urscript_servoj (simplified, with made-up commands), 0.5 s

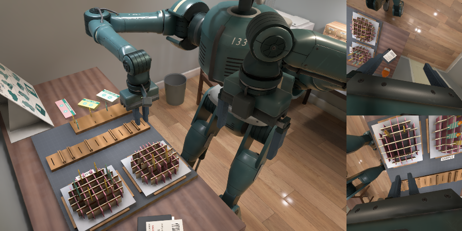R joints 96 34 -93 116 -86 89 2, 377 -94 181, 0 -2 -100, 99 -16 0, 19. L joints 133 57 -104 103 -62 107 -133, 395 284 383, 0 0 -100, 0 100 0, 110. Torso joints 389. Base. Camera 778 477 771, -53 -56 -64, -73 69 0
right: servoj([1.6716, 0.5892, -1.6288, 2.0315, -1.4986, 1.5508, 0.0267])
right: rq_move(212)
left: servoj([2.3250, 0.9999, -1.8180, 1.7957, -1.0860, 1.8621, -2.3229])
left: rq_move(0)
set_torso([0.389])
set_base([0.000, 0.000, 0.0000])

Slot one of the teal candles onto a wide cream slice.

right: servoj([1.6141, 1.0554, -1.6623, 2.3192, -1.5914, 1.5300, -0.1484])
left: servoj([2.3135, 1.0110, -1.8245, 1.8168, -1.0977, 1.8444, -2.3185])
set_torso([0.398])
